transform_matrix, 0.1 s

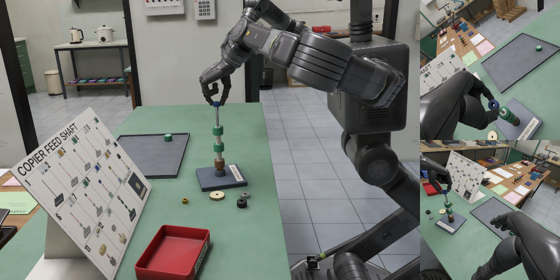R 375 -193 338, -16 39 -91, 92 39 0, 96, tips 15 -12 123, 21 106 124, 4 106 125, -13 107 122, -28 104 102. L 451 130 253, -2 -17 -98, -99 13 0, 7, tips 15 -32 124, 16 -62 125, 7 -45 63, -10 -41 57, -22 -41 52. Base. Camera 364 1199 540, 10 -93 -35, -99 -8 -6
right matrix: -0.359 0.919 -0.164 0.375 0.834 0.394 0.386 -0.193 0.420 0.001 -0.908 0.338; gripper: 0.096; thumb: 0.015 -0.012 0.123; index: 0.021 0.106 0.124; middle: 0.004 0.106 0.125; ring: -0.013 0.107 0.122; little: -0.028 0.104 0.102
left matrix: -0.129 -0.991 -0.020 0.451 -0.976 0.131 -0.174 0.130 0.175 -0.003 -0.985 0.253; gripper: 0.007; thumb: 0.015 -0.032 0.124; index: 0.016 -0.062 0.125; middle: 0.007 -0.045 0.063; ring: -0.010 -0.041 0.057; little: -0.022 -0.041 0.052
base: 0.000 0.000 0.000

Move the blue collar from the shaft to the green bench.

right matrix: -0.358 0.919 -0.165 0.375 0.834 0.394 0.387 -0.193 0.420 0.001 -0.907 0.338
left matrix: -0.130 -0.991 -0.020 0.452 -0.976 0.132 -0.173 0.143 0.174 -0.003 -0.985 0.289; gripper: 0.000; thumb: 0.016 -0.043 0.120; index: 0.017 -0.051 0.121; ring: -0.010 -0.043 0.056; little: -0.022 -0.042 0.051
